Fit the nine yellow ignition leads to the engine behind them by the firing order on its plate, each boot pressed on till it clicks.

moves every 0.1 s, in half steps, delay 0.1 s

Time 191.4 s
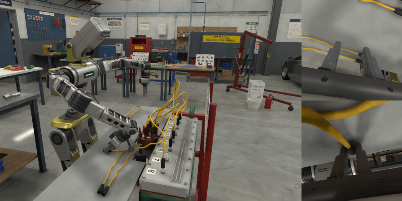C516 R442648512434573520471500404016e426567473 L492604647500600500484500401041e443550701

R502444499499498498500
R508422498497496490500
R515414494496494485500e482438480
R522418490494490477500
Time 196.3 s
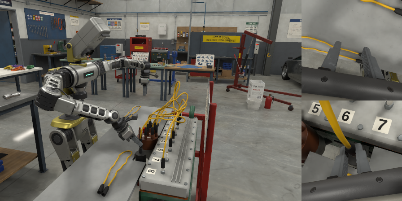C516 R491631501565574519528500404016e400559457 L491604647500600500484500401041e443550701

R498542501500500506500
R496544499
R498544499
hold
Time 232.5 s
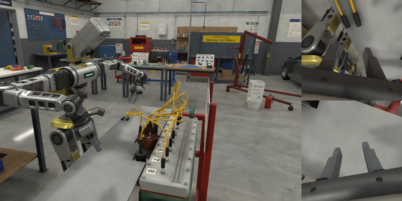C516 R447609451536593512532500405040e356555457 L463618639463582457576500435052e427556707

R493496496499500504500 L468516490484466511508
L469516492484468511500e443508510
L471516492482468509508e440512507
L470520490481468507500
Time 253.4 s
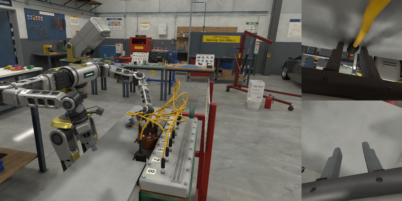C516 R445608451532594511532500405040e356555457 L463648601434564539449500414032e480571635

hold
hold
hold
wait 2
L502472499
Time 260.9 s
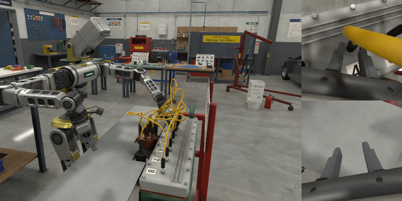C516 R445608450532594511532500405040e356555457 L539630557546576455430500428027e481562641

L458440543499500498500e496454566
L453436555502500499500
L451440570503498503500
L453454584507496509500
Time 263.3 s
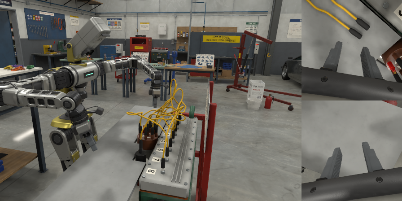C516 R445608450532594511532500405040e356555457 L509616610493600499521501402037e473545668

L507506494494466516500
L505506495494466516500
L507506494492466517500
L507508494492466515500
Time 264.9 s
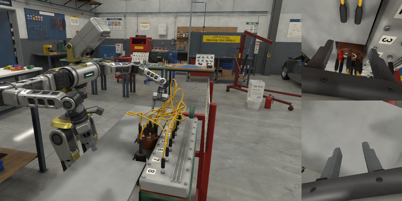C516 R445608451532594511532500405040e356556457 L515624604481583447594500466068e470558675

L503546497490484503500
L502542499496492499500
L500522500
L500504500500500500503
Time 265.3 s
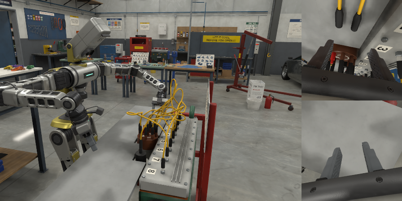C516 R445608451532594511532500405040e356556457 L515632604485580442597500474068e469562676

L500500500
hold
hold
hold
L498524494502500499476
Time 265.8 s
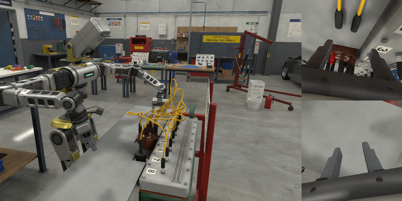C516 R445608451532594511532500405040e356556457 L515632604484580442597500474071e470562676

L497550490504498499461e508512483
L497560488506498498500
L497556490506498498500
L498548494
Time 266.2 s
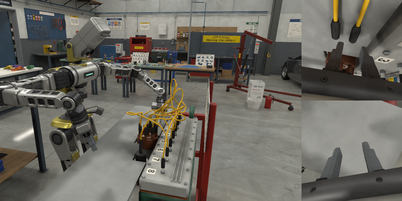C516 R445608450532594511532500405040e356555457 L514645601485583445597501475032e471566671

L500536500
L500520500
hold
hold
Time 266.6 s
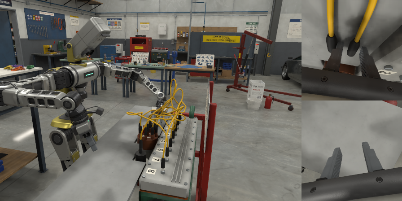C516 R445608451532594511532500405040e356555457 L514648601486583445597500475032e472569670

L500500500500500500468
hold
hold
hold
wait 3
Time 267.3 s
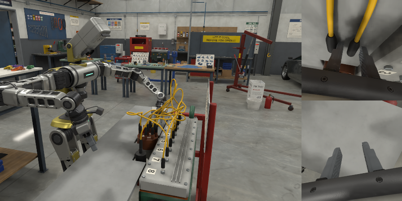C516 R445608451532594511532500405040e356555457 L514648601486583445597500475016e472569670

hold
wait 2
L501472502
L499444504504500499500
L493432510517500495500
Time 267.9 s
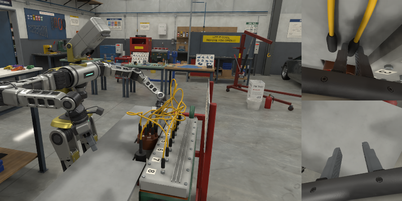C516 R445608451532594511532500405040e356555457 L515645602486583446597500475016e471566672

L485438519529500494500e501432512
L483448521535500492500
L484460525537500490500
L484466525537500490500
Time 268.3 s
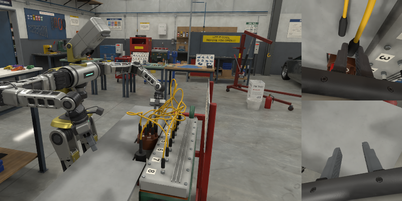C516 R445608450532594511532500405040e356555457 L511632605491593464597500475016e471552674

L486466525537502492500
L490468524537504492500
L496470524537504492500
L505472524537506490500e511460466
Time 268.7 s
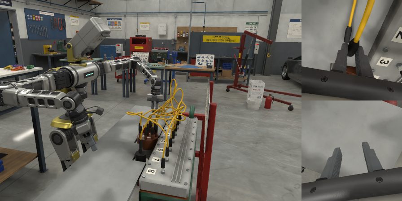C516 R445608451532594511532500405040e356555457 L509625611498600491596500474016e472543670

L511472524537510490500e512464461
L517476524537512490500e512484468
L523480525534514488500e512496470
L529482523534516486500
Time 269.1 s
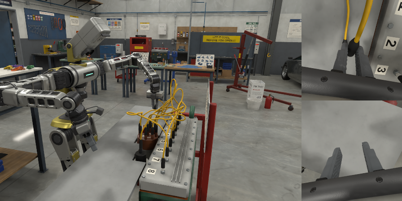C516 R445608450532594511532500405040e356555457 L512620616506598518594500467016e475539663

L536482523532518487500
L538484523532518487500e509502475
L538484523531518485500e509508479
L537486521531518483500e507506481
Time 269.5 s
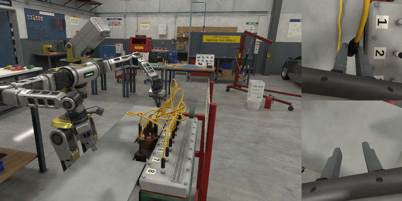C516 R445608450532594511532500405040e356555457 L519616621519590539589501455016e477539658

L537484521528520482500e506508486
L536486519526522482500e504508493
L537490515524524483500e503512497
L539492512522528483500e502516501
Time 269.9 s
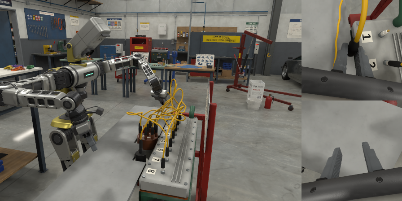C516 R445608451532594511532500405040e356555457 L527613625537577551581500441016e478540656

L538494508518530484500e500510506
L536496502513532488500e498514515
L535498499511534489500e497518519
L534502497507536490500
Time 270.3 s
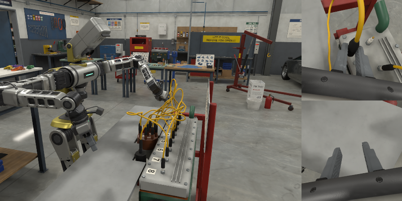C516 R445608451532594511532500405040e356555457 L536612627556566550566501425016e477544659

L533504493506538490500e492514529
L533502491506538490500e490518532
L533508493504536491500
L538524496502532493500
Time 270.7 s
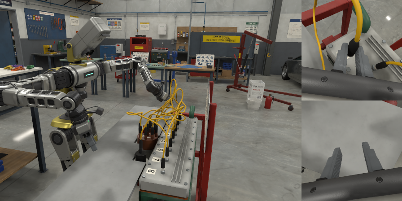C516 R445609451532594511532500405040e356555457 L543613625573559534542501409016e475547665

L544538500503528495500e495536518
L548548507501516496500e501544504
L549546513e507536490
L549530511
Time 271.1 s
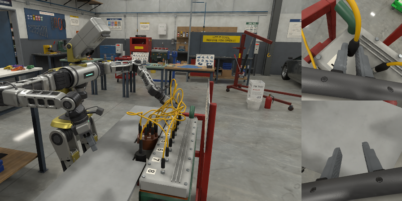C516 R445608451532594511532500405040e356556457 L553621626579556523527500404016e476554665

L543516511
L527506507
hold
hold
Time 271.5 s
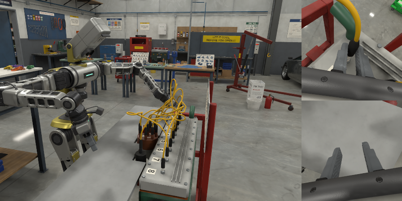C516 R445608451532594511532500405040e356556457 L560624628579556523528500404016e476557663

hold
hold
L501508502
L501518502498500501500
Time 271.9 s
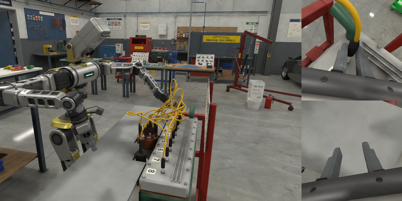C516 R445608451532594511532500405040e356556457 L560624628579556523528500404016e476557663

L500522500
L499518498
L499516498
L498516501
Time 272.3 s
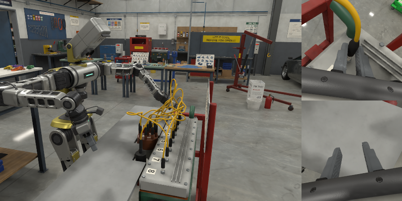C516 R445608451532594511532500405040e356556457 L560629628579557522528499404016e477559662

L500516500
L498516501500500500500
L498512501
hold
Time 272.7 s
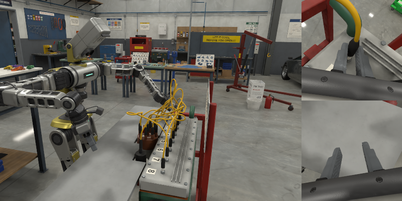C516 R445608450532594511532500405040e356556457 L560630628580555522528499404016e477561662

hold
hold
L498526501
L498542501e504516484
L496548501
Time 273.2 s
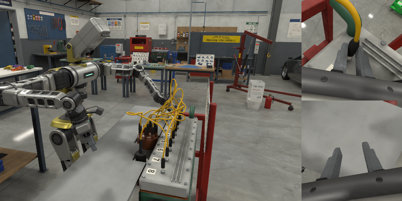C516 R445608450533594511532500405040e356555457 L560632628581554523528499404016e477562660

L496556501
L496556501
L496558501
hold
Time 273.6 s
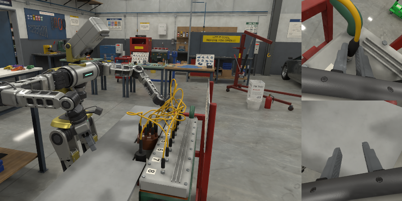C516 R444608450533594511532500405040e356555457 L560633628582552523528498404016e477564659

L496556501
L496540501
L496522501
L496508499
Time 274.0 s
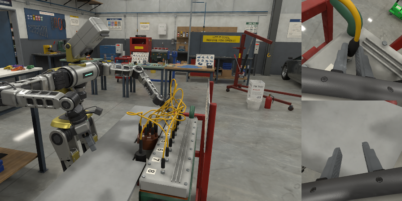C516 R445609450533594511532500405040e356555457 L560633628582553523528498404016e477563660

L498494499
L498492499
hold
hold
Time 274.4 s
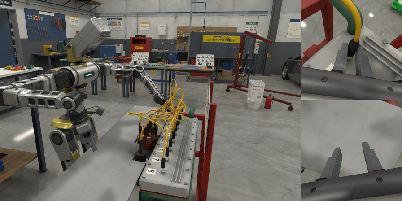C516 R445608451532594511532500405040e356556457 L560633628580556522527499404016e477562661

hold
L496492499
L496492499500500500511
hold
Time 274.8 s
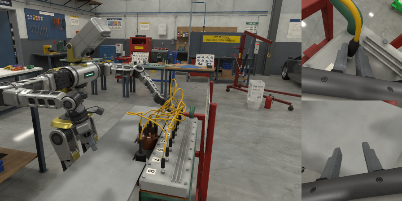C516 R445608451532594511532500405040e356555457 L560633628580556522527499404016e477562661

hold
hold
L498498501e500492500
L482482497502500501500e498478507
